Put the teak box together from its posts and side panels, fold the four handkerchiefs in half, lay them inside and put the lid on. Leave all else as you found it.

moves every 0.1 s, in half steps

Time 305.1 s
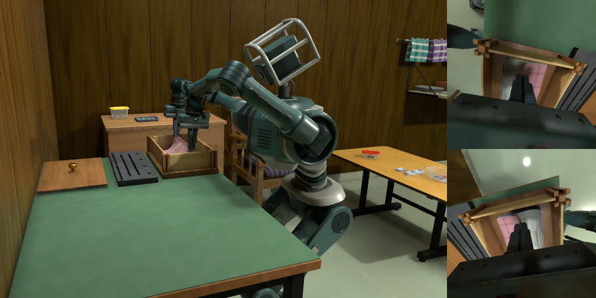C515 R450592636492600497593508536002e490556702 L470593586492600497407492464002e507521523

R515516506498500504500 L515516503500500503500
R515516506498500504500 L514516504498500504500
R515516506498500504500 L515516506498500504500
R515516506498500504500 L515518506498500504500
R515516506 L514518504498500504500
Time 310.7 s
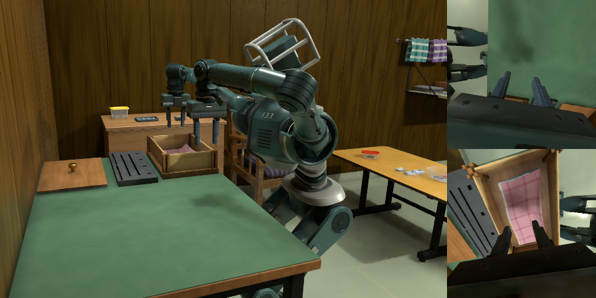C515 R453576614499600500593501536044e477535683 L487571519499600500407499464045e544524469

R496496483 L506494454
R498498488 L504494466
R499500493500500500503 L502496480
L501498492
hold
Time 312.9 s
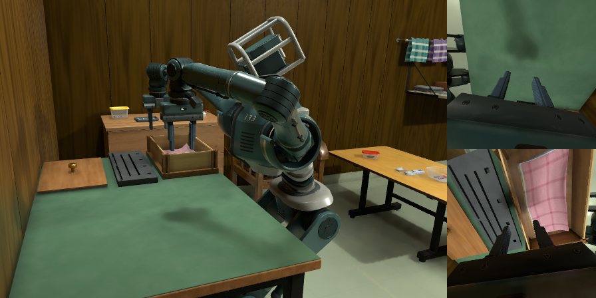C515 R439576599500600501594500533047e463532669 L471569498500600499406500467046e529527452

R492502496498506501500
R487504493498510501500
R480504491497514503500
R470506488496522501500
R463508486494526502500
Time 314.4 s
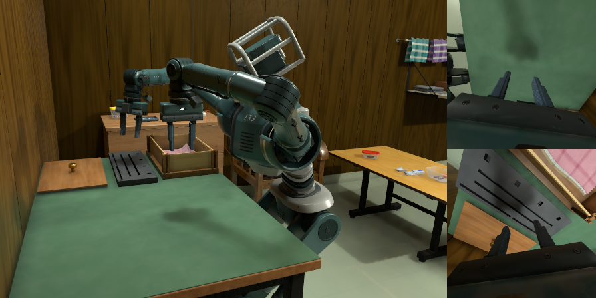C515 R413581588491599490595506469050e456531658 L471569498500600499406500467046e529527452

R462506485495526504500
R461508483494528502503
R459508484493528503500
R460506486495528504500
R463506486495526504500
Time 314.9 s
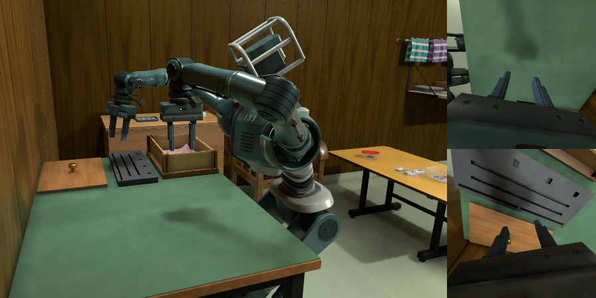C515 R402583584485598488584506446053e453531652 L471569498500600499406500467046e529527452

R462506485494528505500
R462508485493528503500
R462506485494528502500
R462506485495528504500
R460508486495526504500
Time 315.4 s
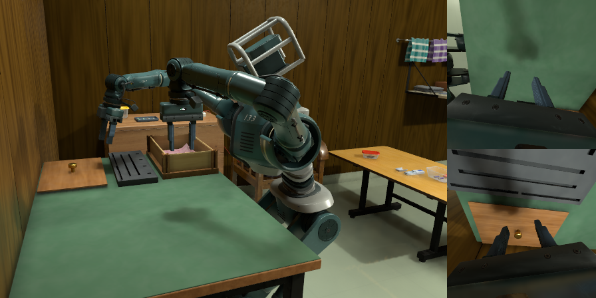C515 R392584579479597487566505425053e450531645 L471569498500600499406500467046e529527452

R460508486495526504500
R460508486493528503503
R462506485493528503500
R463508486495526504500
R460514486495524504500e491502464
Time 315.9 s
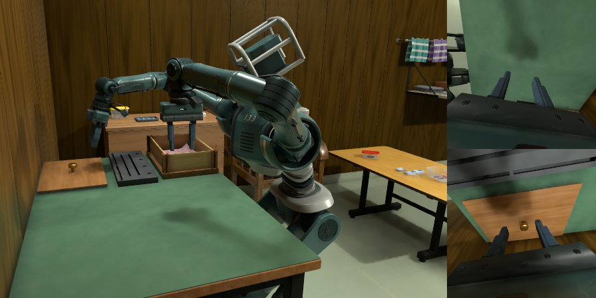C515 R380587575473596488543501410056e447533637 L471569498500600499406500467046e529527452

R457522486497520503500e489510460
R455536485498512501500
R453550484
R460548486
R468538490
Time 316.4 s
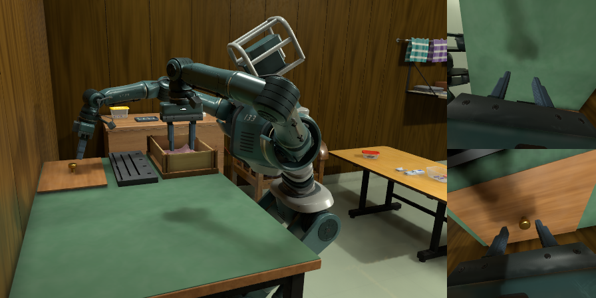C515 R369598571472595489536500407056e442540626 L471569498500600499406500467046e529527452

R479524494
R486516496
R493506498
hold
hold
R499502498
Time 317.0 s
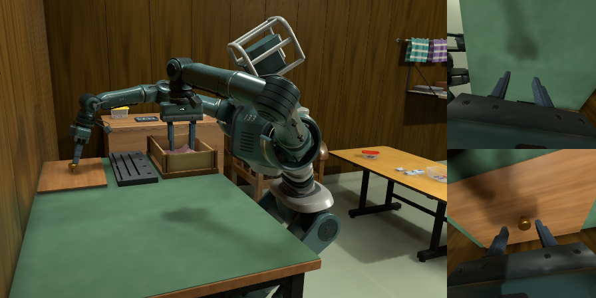C515 R366600570472595489536500407056e441544622 L471569498500600499406500467046e529527452

R497504497500500500497
R495508494
R494512492498500501496
R491516492
R490518490501500502497
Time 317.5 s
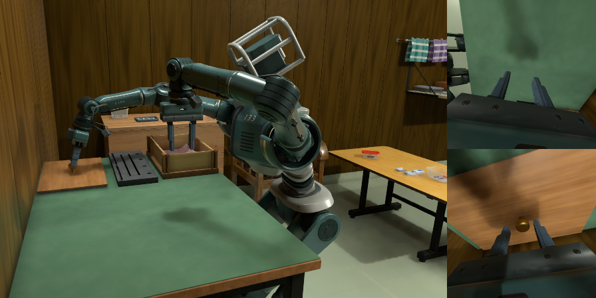C515 R365603568471595488536500407049e440546620 L471569498500600499406500467046e529527452

R491520492
R493522495500500500497
R493522498
R493518498
R496512498
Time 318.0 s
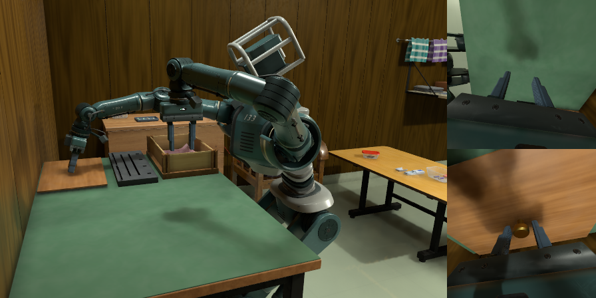C515 R362609567471595489536500407043e440550616 L471569498500600499406500467046e529527452

R499508498
hold
hold
hold
R501500502500498500491
R504500502
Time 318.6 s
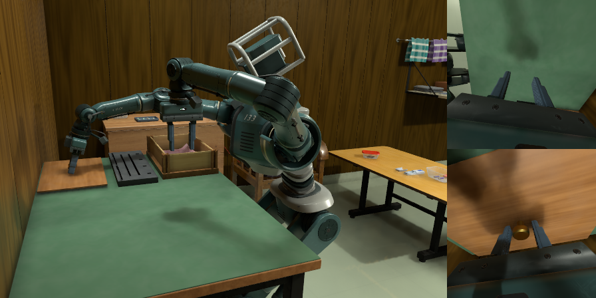C515 R363610567471595489537500407038e439551616 L471569498500600499406500467046e529527452

hold
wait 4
R500500500500500500466
hold
hold
hold
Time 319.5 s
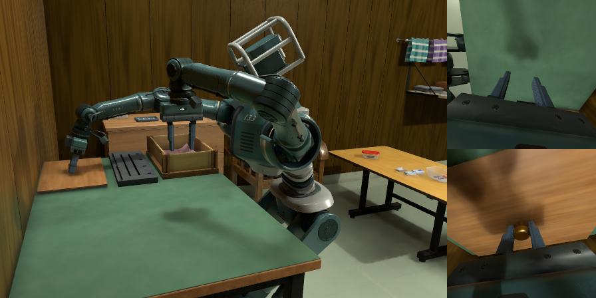C515 R363609567471595489537500407029e439551617 L471569498500600499406500467046e529527452

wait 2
R500498500
R500496500
R502492499
R503486500
R503480500
R501480502
R504478502
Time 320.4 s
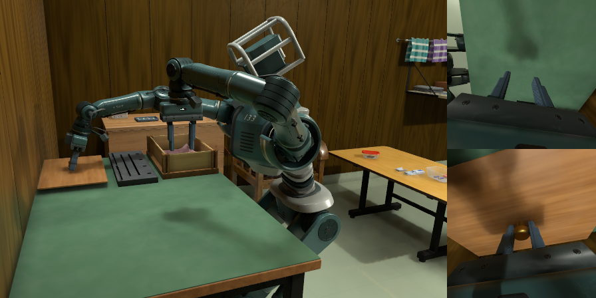C515 R363607567471595489537500407029e440549617 L471569498500600499406500467046e529527452

R504478502
R504478502
R503482500
R501484502
R501486502
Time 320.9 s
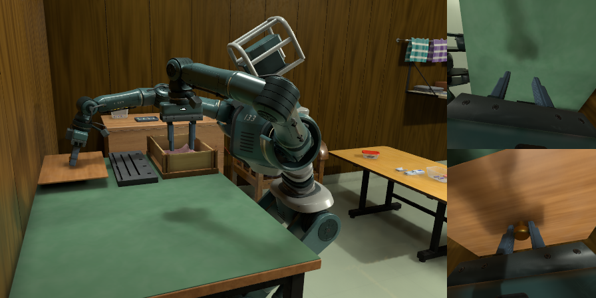C515 R364603567471595489537500407029e440547618 L471569498500600499406500467046e529527452

R501488502
R503490500
hold
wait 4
R503494500
R504490502
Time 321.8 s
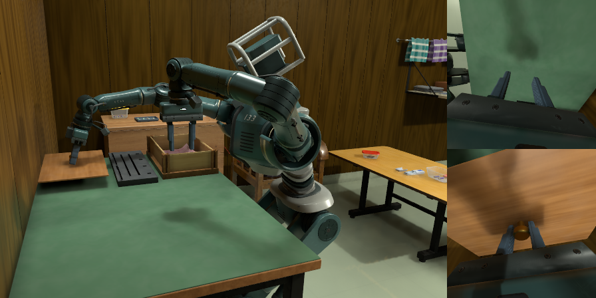C515 R364601568471595489537500407029e440546619 L471569498500600499406500467046e529527452

R505484503
R508480504
R511476504
R514472504
R514470504
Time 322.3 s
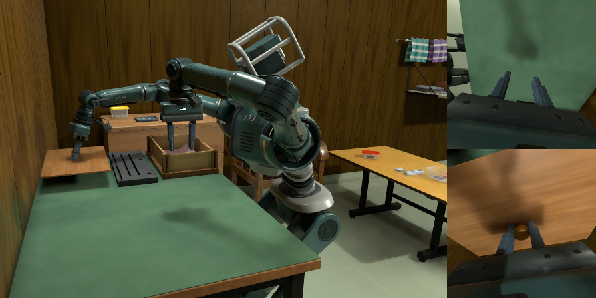C515 R367597569471595489537500407029e441543622 L471569498500600499406500467046e529527452

R512470506
R512470506
R514472504
R514472504
R514472504
